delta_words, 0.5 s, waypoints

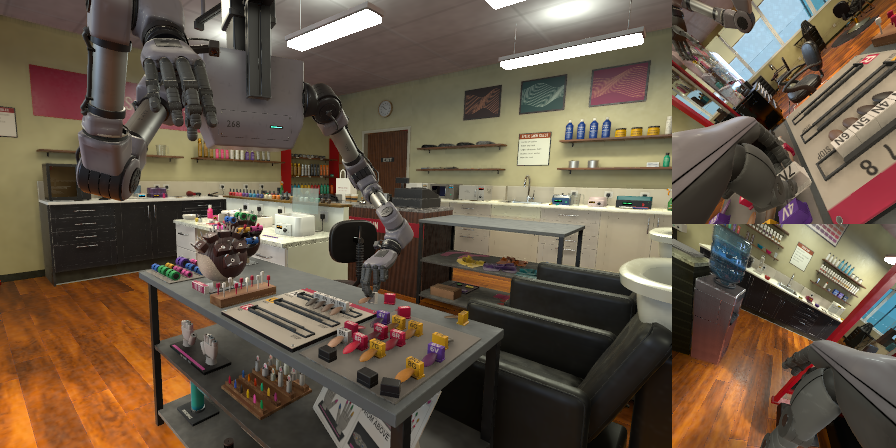R -204 -73 540, 14 99 0, 48 -7 -88, 96, tips 15 -12 123, 26 105 124, 5 106 125, -16 106 122, -40 102 103. L 112 341 1059, -8 98 -20, 69 20 70, 11, tips 15 -33 124, 22 -59 125, 5 -59 125, -12 -42 56, -27 -39 52. Base. Camera 431, 0 13 99, 100 -1 0

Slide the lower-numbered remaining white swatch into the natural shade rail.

L left 51 down 26 away 19 tipnear 3 cw 1 tipleft 1 close 11t502480494i499510497m500510496r500499500l500499499 B500500500
